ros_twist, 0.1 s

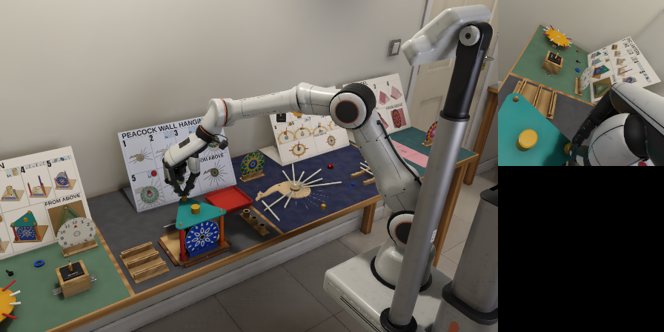R 629 416 176, 1 0 -100, 35 94 0, 0, tips 22 55 175, 24 74 177, 9 62 101, -14 57 90, -30 56 81. Base. Camera -470 898 923, 73 -49 -48, -55 -84 2

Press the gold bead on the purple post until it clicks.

twist: {linear: {x: 0.000, y: 0.000, z: 0.000}, angular: {x: 0.00, y: 0.00, z: 0.00}}
gripper: {position: 0.000}
thumb: {thumb_x: -0.006, thumb_y: 0.020, thumb_z: -0.010}
index: {index_x: -0.001, index_y: -0.012, index_z: -0.002}
middle: {middle_x: 0.000, middle_y: 0.000, middle_z: -0.015}
ring: {ring_x: 0.001, ring_y: 0.006, ring_z: -0.013}
little: {little_x: -0.001, little_y: 0.002, little_z: -0.010}
cmd_vel: {linear: {x: 0.000, y: 0.000}, angular: {z: 0.00}}
